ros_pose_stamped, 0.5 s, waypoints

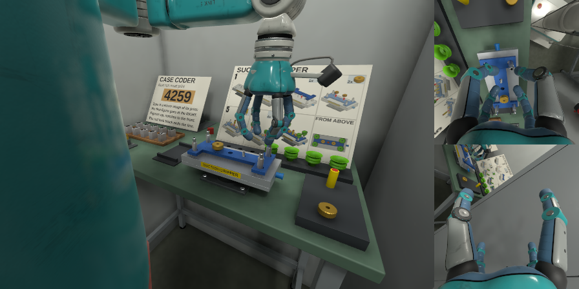R 420 -252 300, 39 90 -17, 91 -36 20, 126, tips 0 -73 123, 72 0 123, 0 72 123, -72 0 123. L 362 305 140, -1 0 -100, -38 -93 0, 39, tips 0 26 123, 26 0 123, 0 -26 123, -26 0 123. Base. Head 59 23. Camera 124 79 255, 47 79 -40, 86 -52 0
right_pose: {position: {x: 0.4196, y: -0.2525, z: 0.3001}, orientation: {x: -0.591, y: -0.483, z: -0.574, w: 0.297}}
right_gripper: {position: 0.1261}
right_thumb: {thumb_x: 0.0000, thumb_y: -0.0726, thumb_z: 0.1232}
right_index: {index_x: 0.0724, index_y: 0.0000, index_z: 0.1233}
right_middle: {middle_x: 0.0000, middle_y: 0.0724, middle_z: 0.1233}
right_ring: {ring_x: -0.0724, ring_y: 0.0000, ring_z: 0.1233}
left_pose: {position: {x: 0.3622, y: 0.3048, z: 0.1404}, orientation: {x: 0.981, y: -0.193, z: -0.006, w: 0.001}}
left_gripper: {position: 0.0388}
left_thumb: {thumb_x: 0.0000, thumb_y: 0.0261, thumb_z: 0.1231}
left_index: {index_x: 0.0261, index_y: 0.0000, index_z: 0.1232}
left_middle: {middle_x: 0.0000, middle_y: -0.0262, middle_z: 0.1230}
left_ring: {ring_x: -0.0261, ring_y: 0.0000, ring_z: 0.1232}
base: {forward: 0.0000, left: 0.0000, turn_left: 0.000}
head: {pan: 1.029, tilt: 0.409}

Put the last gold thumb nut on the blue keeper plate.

right_pose: {position: {x: 0.4196, y: -0.2525, z: 0.3000}, orientation: {x: -0.591, y: -0.483, z: -0.574, w: 0.297}}
left_pose: {position: {x: 0.3958, y: 0.2064, z: 0.1080}, orientation: {x: 0.986, y: 0.167, z: -0.007, w: -0.002}}
left_gripper: {position: 0.0389}
left_thumb: {thumb_x: 0.0000, thumb_y: 0.0255, thumb_z: 0.1235}
left_index: {index_x: 0.0259, index_y: 0.0000, index_z: 0.1235}
left_middle: {middle_x: 0.0000, middle_y: -0.0257, middle_z: 0.1235}
left_ring: {ring_x: -0.0262, ring_y: 0.0000, ring_z: 0.1231}
